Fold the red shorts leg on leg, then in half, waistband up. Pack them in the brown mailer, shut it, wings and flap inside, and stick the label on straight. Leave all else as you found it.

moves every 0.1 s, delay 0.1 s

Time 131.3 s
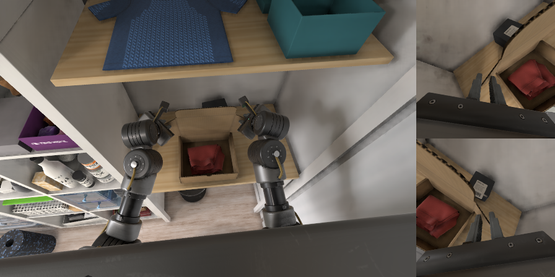C557 R533648367483573566563457564017e548640258 L461649361512573567573540444018e443639252 E494557

R497503496497513512509e488497507 L503502496498486488500
R497503497497513512500e491497507 L503502497498488488500
R499501497498508507500 L501500498500492493500
hold
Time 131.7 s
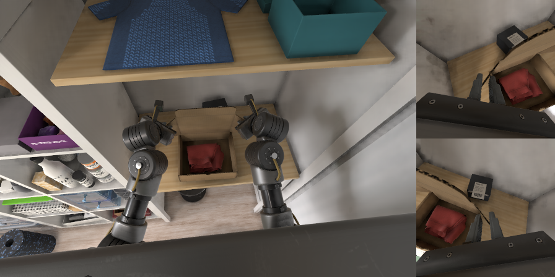C558 R533649365483573566580471553017e547640256 L462649360512573567587525458015e447639251 E494557

hold
R499501499500501500500 L500499499500500500500
hold
hold
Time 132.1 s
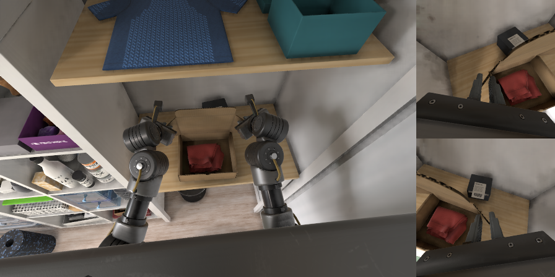C558 R532649365483573566581472552017e548640256 L462649360511573567588524459015e447639250 E494557

R499500498 L501500498500500500500
hold
hold
hold
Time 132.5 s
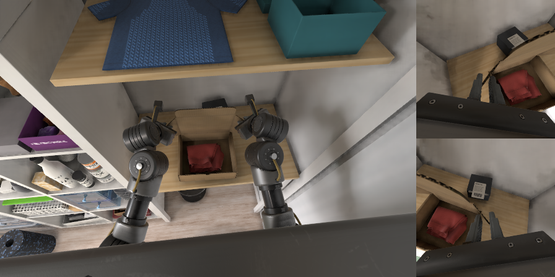C558 R532649365483573566581472552017e548640256 L462650360512573567588524459015e447639250 E494557

hold
R498500497500503503500 L501500498500497497500
R498501496499506506500 L502500498499494495503
R497502495498508507500e492497507 L503500497499492493500
R497503495498510508500e497498507 L503501497499490492500e511496508
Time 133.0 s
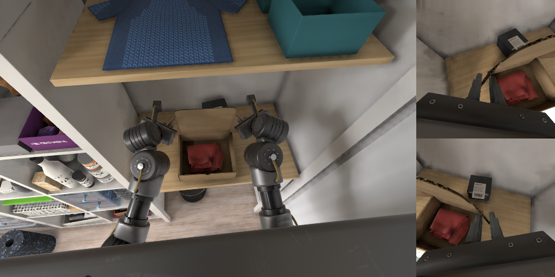C558 R532649365483573566585477548017e546640256 L463650360511573567591520463019e448639250 E494557

R497503495497511510500e493498506 L504501497498489490500e508497507
R497503495497512511500e490497505 L505501497498489490500e506497508
R496503496497513512500e491497506 L504501497498488489497e511496507
R495502496497514512500e489497507 L505501497498487489508e513496506
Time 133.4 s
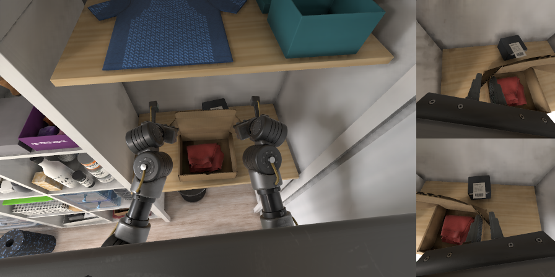C557 R531650363483573566594492534017e547640254 L464650359511573567597505478019e448639250 E494557

R495502496497514512500e490497508 L505501497498487488500e511497506
R494502496497514512500e492498508 L505500497499486488510e509497506
R494501496497514512500e490497508 L505500496498487488500e509497507
R493500496497514512500e490497509 L505500496498487488490e509497507
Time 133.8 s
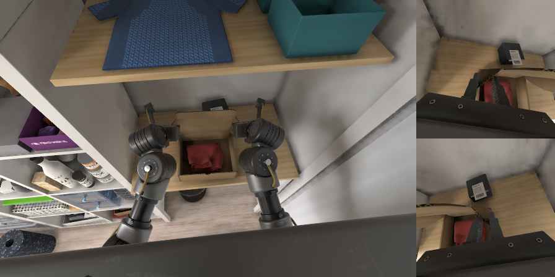C558 R529651361483573566598510514017e547640253 L466650358511573567599487497028e449639250 E494557

R493500496497513512500e492497509 L506500497498488489500e509497507
R492500496497512511500e490497509 L507500497498488489500e513496507
R492500497497511510500e486496509 L508499498499489490500e513496508
R491499497498510509500e489496510 L509499498499490491500e510496508
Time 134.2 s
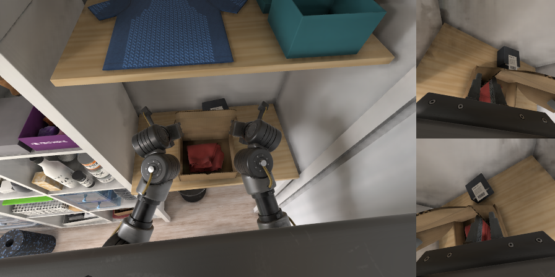C558 R527651360483573566596527495016e547640253 L468651357511573567594471515019e449639250 E494557

R491499497498509508500e494497511 L508499498499491492500e510496509
R491498498498507507500e493497511 L508499499499493494500e510496509
R493498498499504504500e490497510 L506498499500496496500e510496508
Le510497506
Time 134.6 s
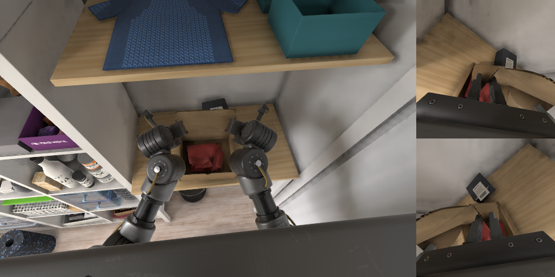C558 R524651360483573566591537483016e547640254 L472651357511573567589462527018e449639251 E494557

L501499498500500500500
hold
hold
R496499498 L503499498
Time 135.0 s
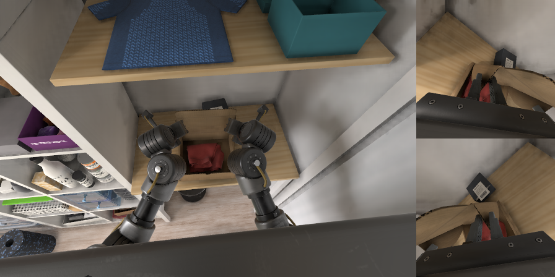C558 R524651360483573566591537483016e547640255 L472651357511573567588462527018e448638252 E494557

R494499498 L505499498
R493499497 L507499498
R492499498500501501500 L508498499500500499500
R491498499 L508498500500499498500
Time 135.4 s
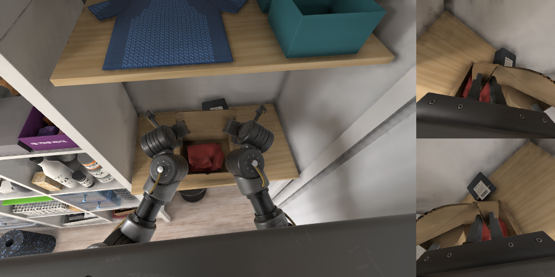C558 R522651360483573566591537483016e547640255 L474651357511573567588462527018e449638252 E494557

R490497500499502502503 L508498501500498498500e510495510
R491496501499503502500 L507497501500497498500e505495511
R492496502500503502500e493496512 L505497502500497498500e505495511
R495497501500502502500e496497510 L504498501499498498500e507496509
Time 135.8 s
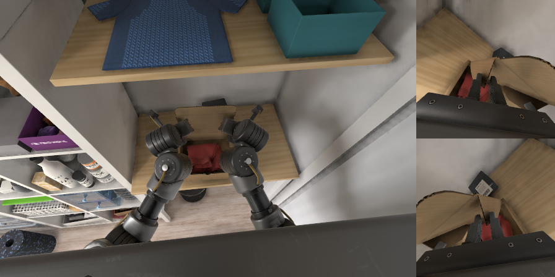C558 R519651361483573566589540479020e545639258 L476651358511573567586459530018e449638254 E494557

R496498499500501502500e497498509 L503498500500499498500e506497507
R498497499500501501500e494497508 L502497499500499499500
Re492497507
hold
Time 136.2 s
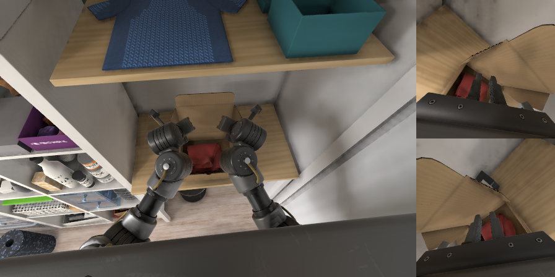C558 R518651361483573566588541477019e547639259 L477651359511573567585458532018e447637256 E494557

hold
L500498498
R499498498
L501498498
L501498498
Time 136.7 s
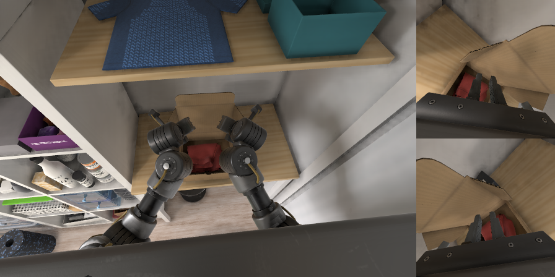C558 R518651361483573566588541477019e547639259 L478651359511573567585457532018e448637256 E494557

hold
hold
R500496496501498498500 L499498495501502502500
R500495495502496495500 L498499493502504505500
